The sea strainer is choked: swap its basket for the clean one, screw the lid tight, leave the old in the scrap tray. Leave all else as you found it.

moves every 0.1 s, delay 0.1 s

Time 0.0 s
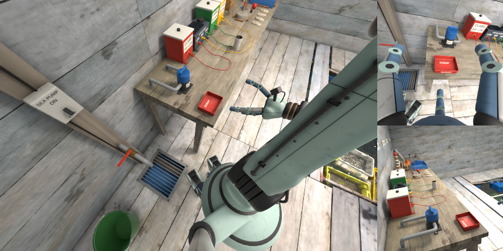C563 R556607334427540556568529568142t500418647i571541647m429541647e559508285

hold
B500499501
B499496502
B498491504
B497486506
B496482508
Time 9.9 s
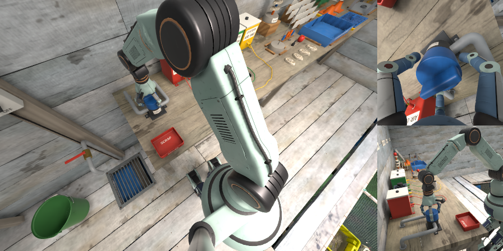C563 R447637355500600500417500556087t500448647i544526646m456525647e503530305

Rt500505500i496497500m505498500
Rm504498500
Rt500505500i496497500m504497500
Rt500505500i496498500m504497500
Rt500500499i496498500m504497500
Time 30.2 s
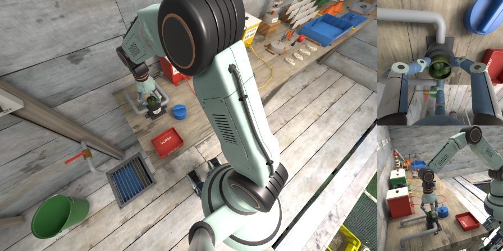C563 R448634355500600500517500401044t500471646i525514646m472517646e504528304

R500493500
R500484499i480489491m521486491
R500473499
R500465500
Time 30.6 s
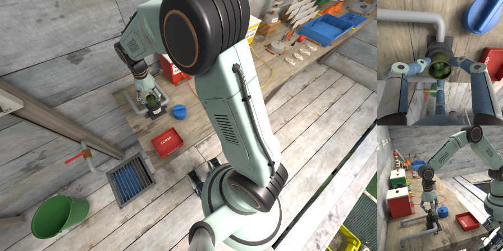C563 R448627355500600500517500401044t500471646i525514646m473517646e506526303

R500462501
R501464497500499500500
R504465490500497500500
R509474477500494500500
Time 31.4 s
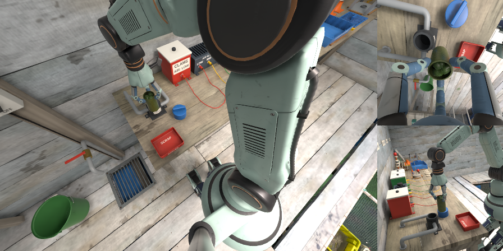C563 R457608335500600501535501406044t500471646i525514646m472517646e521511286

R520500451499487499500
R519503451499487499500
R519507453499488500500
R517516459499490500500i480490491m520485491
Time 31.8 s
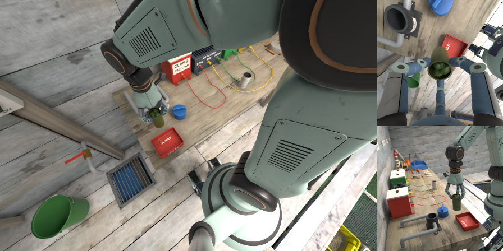C563 R466609313500600501553501415044t500471646i525514646m472517646e533506275

R513529468499492500500
R508534479499494500500
R503532490
R501524497
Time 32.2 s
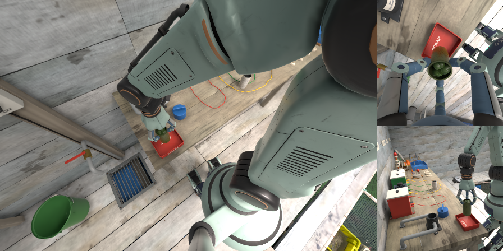C563 R470623303500600500560500420044t500471646i524515646m472516646e532506275

R500514499
R500506500
hold
hold
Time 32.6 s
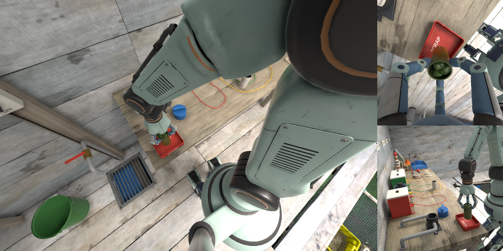C563 R470627303500600500560500420044t500471646i524515646m472516646e530507276

hold
R500504500i482488491m521487490
R500510500
R500517500
R500521500
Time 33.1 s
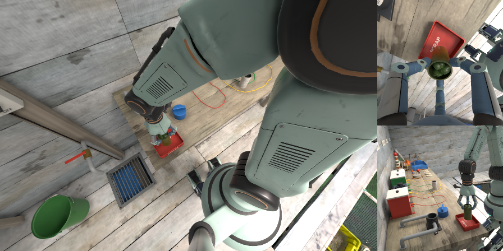C563 R470630303500600500560500420044t500471646i525514646m472516646e527508278

R500519500
R500514500500499500500
R501509500
R501505500500500500500
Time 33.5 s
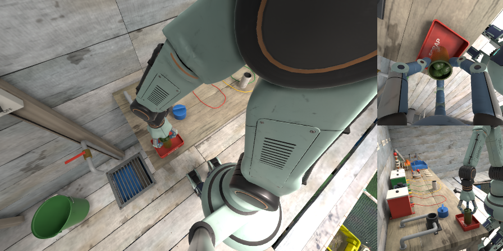C563 R470638303500600500560500420044t500471646i525514646m472517646e522510280

R500502500
hold
hold
R500500500
Ri481490491m520485491
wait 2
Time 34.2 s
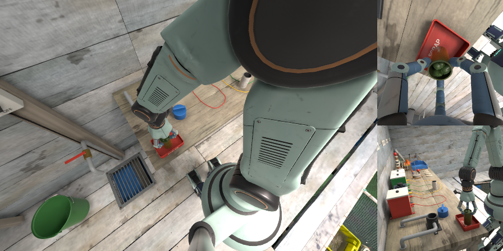C563 R470638303500600500560500420044t500471646i525514646m472516646e522510281

R500500500
hold
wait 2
R500501500t500512496i487492495m515490494
R500501500500501500500t500504499i496498499m505497499
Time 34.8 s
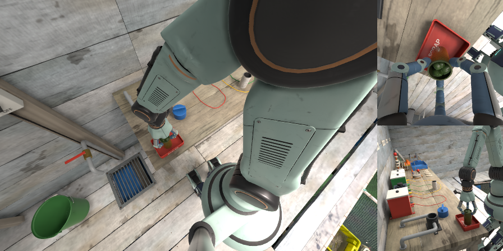C563 R470638303500600500560500420044t500471646i525515646m472516646e522510281

R500501500500502500500t500499500i501501500m499501500
R500499500500502500500t500497500i503502500m497501500
R500496500500503500500t500494500i505503500m496502500
R500490500500505500500t500480500i517509500m484509500
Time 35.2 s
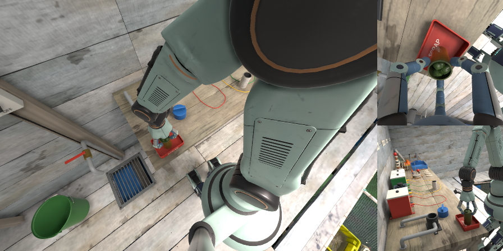C563 R470637303500600500557500418051t500467647i528517646m469518647e523509280

R502477502500510500500t500483500i515508500m487508500
R506466505500515500500i511506500m492505500
R518471515500517500500t500497500
R530483526500517499500
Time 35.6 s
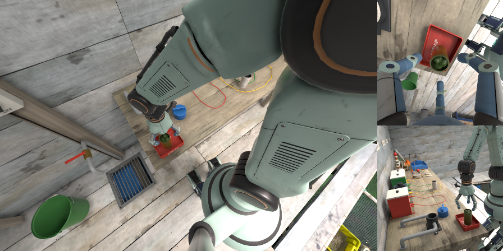C563 R474626307499600500540500408082t500451647i542524646m457525647e532506276

R537492532500515499500
R540498533500512500500
R541501533500511499500
R540501534500511499500
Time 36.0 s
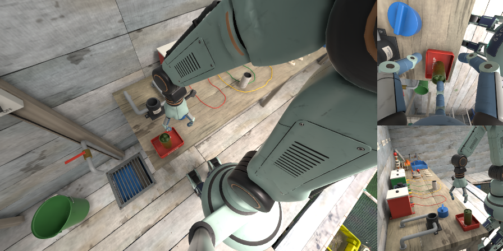C563 R490624321500600499520499402082t500451647i542524646m457525647e537505274

R539501534501511499500
R540501534501511499500
R540501534500512499500
R540502534500512499500
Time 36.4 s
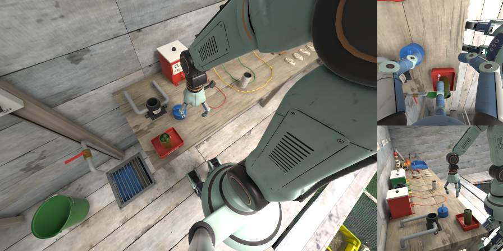C563 R508624337499600499502499400082t500451647i542524646m457525647e537506277

R540502534501511499500
R540501534501511499500
R540501534501511499500
R540502535501511499500
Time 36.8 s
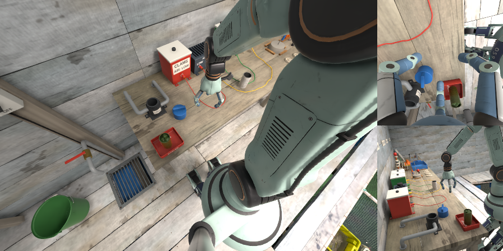C563 R525624352499600500485500401082t500451647i542524646m457525647e537508284

R540502535500511499500
R540501534500511499500
R540501535501512499500
R540502534501512499500
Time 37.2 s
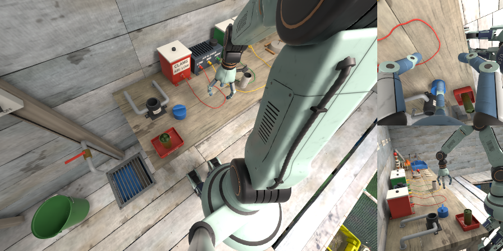C563 R542625368500600500468499405082t500451647i542524646m457525647e540512296

R539502534500511499500
R539501534500511499500
R540501534501511499500
R540501534501511500500
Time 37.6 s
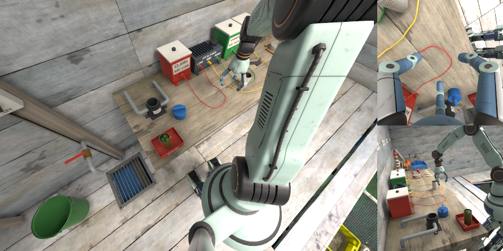C563 R560625383500600499452499412082t500451647i542524646m457525647e546519309

R540501534501511500500
R540501534501512499500
R537501532500511499500
R535501531500510499500
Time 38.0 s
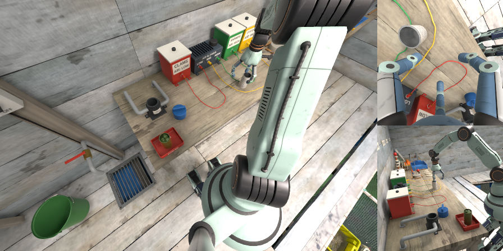C563 R577625398500600499438499422082t500451647i542524646m457525647e555529321

R529501525501508499500
R522501519501507500500
R514500512501504500500
R508500507501502499500
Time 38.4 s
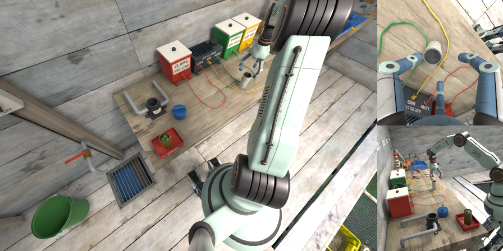C563 R587626407500600499430499428082t500451647i542524646m457525647e561537328

R503500503
hold
R500500500500500500500
hold
Rt500506500i495497500m505497500
R500503501t500502500i498499500m502499500
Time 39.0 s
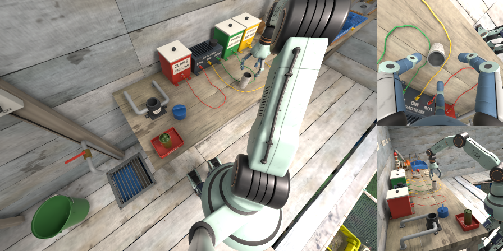C563 R588626408500600500430500429080t500452647i541524646m458524647e561538329

R500508502t500507499i491494499m509494499
R499516505t500505500i496497500m504497500
R499522506t500505500i496498500m504497500
R500523504t500505500i497498500m504498500
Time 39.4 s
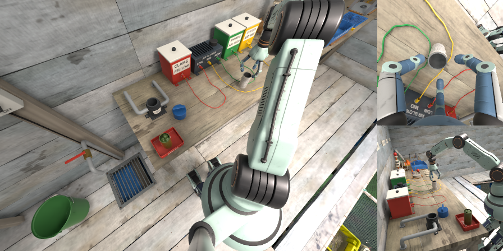C563 R588632409500600500430500429066t500459647i535520646m464520647e562541331

R500520501t500504499i494497499m506497499
R500513500t500511498i486492497m514492497
R500507500t500503500i497499500m503498500
Rt500499501i503502501m497502501
